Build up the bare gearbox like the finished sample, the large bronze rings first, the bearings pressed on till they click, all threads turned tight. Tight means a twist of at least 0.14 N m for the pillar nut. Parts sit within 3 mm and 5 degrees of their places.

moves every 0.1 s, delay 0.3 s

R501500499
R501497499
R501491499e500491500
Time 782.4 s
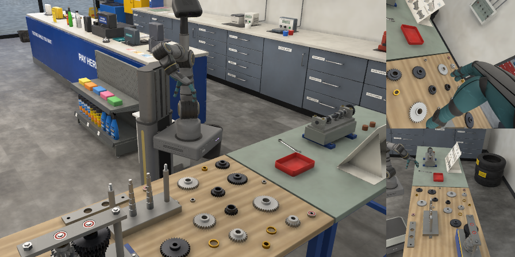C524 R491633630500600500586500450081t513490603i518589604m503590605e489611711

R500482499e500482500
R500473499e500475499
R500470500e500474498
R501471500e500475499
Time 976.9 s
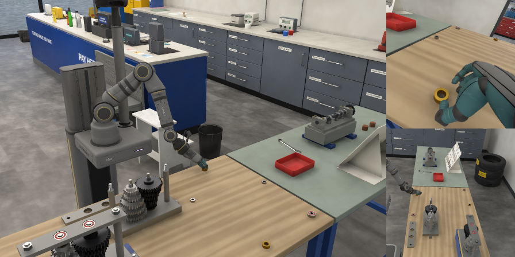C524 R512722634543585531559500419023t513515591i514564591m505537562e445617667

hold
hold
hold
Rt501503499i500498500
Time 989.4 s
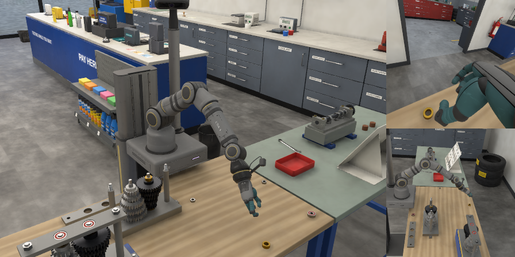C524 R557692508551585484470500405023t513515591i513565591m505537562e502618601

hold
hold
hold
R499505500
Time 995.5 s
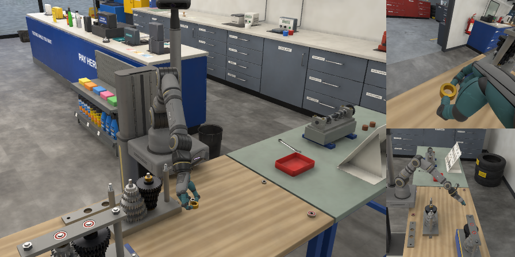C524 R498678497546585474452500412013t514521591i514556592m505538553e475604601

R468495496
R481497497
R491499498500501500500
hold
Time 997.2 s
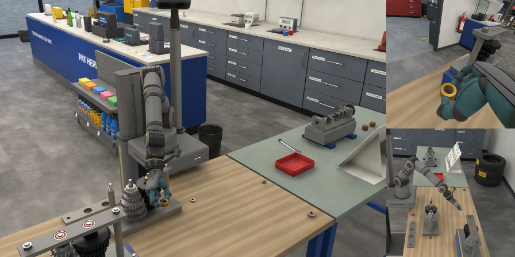C524 R477675494545585472447500415013t514521591i514556592m505538553e461603601

B455500500
B446500500
B439499500
B436499500
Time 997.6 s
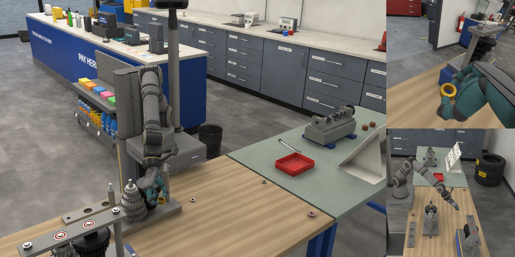C524 R473675500544585472447500415013t514521591i514556592m505538553e456603607

B438500500
B443500500
B450500500
B461500500
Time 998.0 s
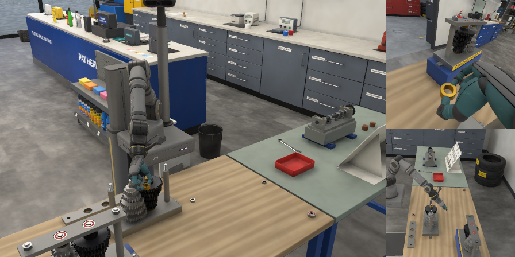C524 R458675520545585472447500415013t514521591i514556592m505538553e442603627

B474500500
B488500500
hold
hold
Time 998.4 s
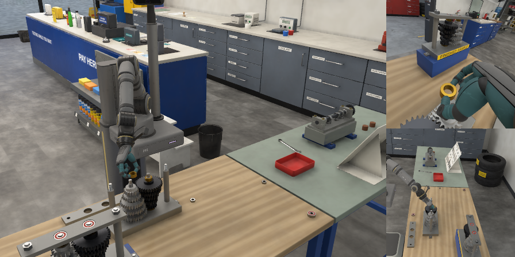C524 R445674538545585471447499415013t514521591i514556592m505538553e429603644

hold
hold
R500502500
R500504499
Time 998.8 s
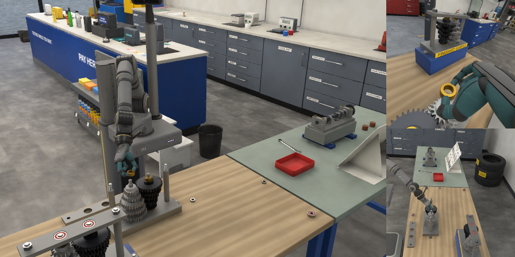C524 R444675539545585472447500415013t514521591i514556592m505538553e427603647

R499508499
R498510500
R498513500
R499513500
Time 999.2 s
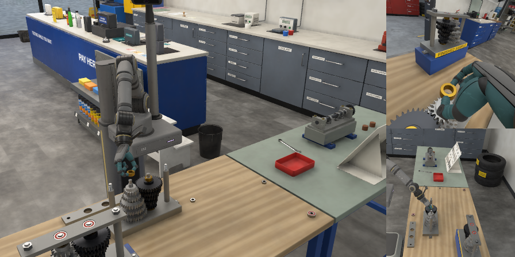C524 R444675539545585472447499415013t514521591i514556592m505538553e427603646

R499513499
R499513500t499506498
R500513500
R500512500
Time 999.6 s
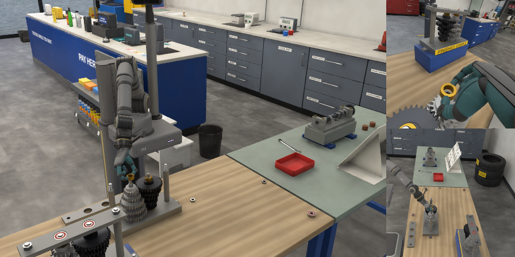C524 R443680539545585472447500415013t514521591i514556592m505538553e428604645

R500510500
R500510500
R500508500
R500505500
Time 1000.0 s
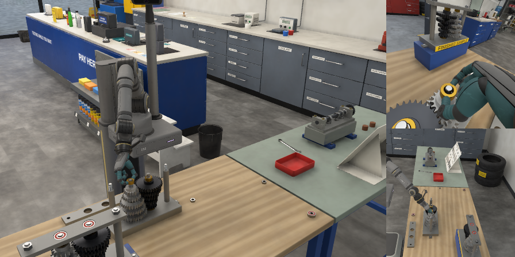C524 R443684539545585472447499415013t513521591i514556592m505538553e429605643

hold
hold
hold
Rt500503499i501496499
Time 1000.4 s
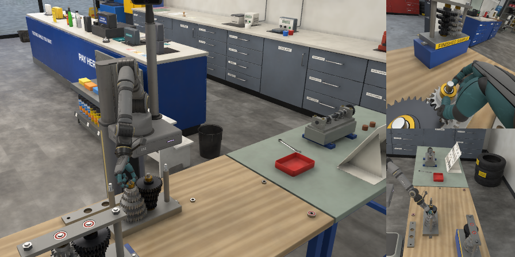C524 R443687539545585472447500415013t513521591i514556592m505538553e429606642

Rt499500500i500499500
Rt500499500i500501500
Rt500498500i500502500
Rt500497500i500502500
R500500500t499496500i499503499
Rt499493500i499507499m500499504
R500500500t500496499m500500505
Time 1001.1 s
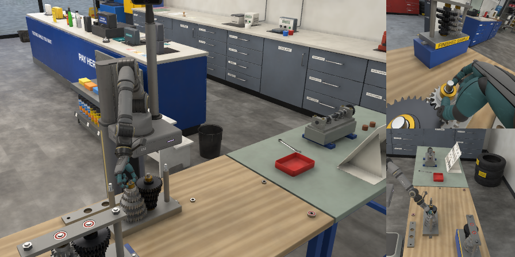C524 R443687539545585472447500415015t513520591i514558592m505538553e430606642

Ri500504500m500500505
Rt501500500i500501500m500500505
R499498500t499495501i499505500m500500504
R498495501t500490506i499511506m500499504
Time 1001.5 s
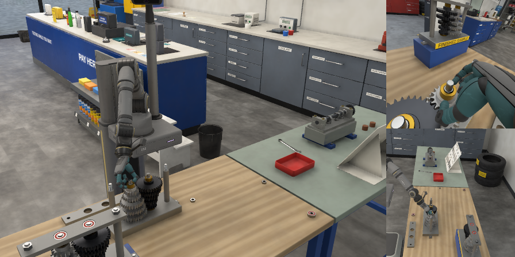C524 R443687539545585472447500415024t513514591i513564591m505537556e430606642

R494488505t499487510i499513510
R490480509500499501500t500490509i500509509
R486471517501496502500i500504505
R483465526502492503500
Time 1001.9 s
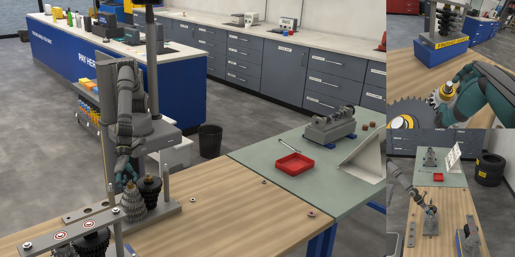C524 R442686540545585472447499415033t513508594i512571595m505537561e429606642

R482462534503488504500
R483463540503484506500
R484466542504482507500
R485470542503481508500
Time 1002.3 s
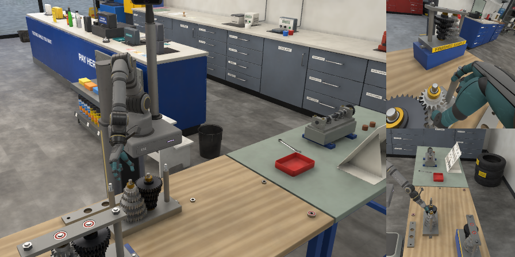C524 R437676547544586475452499412044t513501601i512578602m505536562e422602650

R484479536503480508500e480498534
R483493526503479508500
R482508513503479508500
R481522501502480508500
